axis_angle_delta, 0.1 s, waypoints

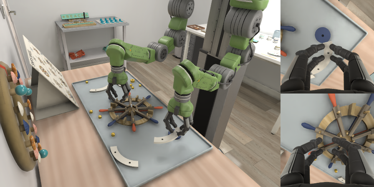R 546 -49 72, 0 1 -100, -71 70 1, 25, tips 18 -20 147, 18 20 147, -18 20 146, -18 -21 146. L 436 280 78, -1 1 -100, -49 87 1, 11, tips 19 13 145, 18 -14 146, -18 -15 146, -18 16 146. Base. Camera 881 723 630, -43 -72 -54, -87 50 3

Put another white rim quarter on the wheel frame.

right position: 0.8 -10.9 0.0; rotation: -0.03 0.01 -1.00 21.3; gripper: 2.5; thumb: 0.0 0.0 0.0; index: 0.0 0.0 0.0; middle: 0.0 0.0 0.1; ring: 0.0 0.0 0.0
left position: 3.4 -9.5 0.0; rotation: -0.83 -0.06 0.55 0.4; gripper: 0.0; thumb: 0.0 -0.7 -0.3; index: 0.0 1.4 -0.5; middle: 0.0 1.5 -0.6; ring: 0.0 -1.6 -0.6
base: 0.0 0.0 0.0
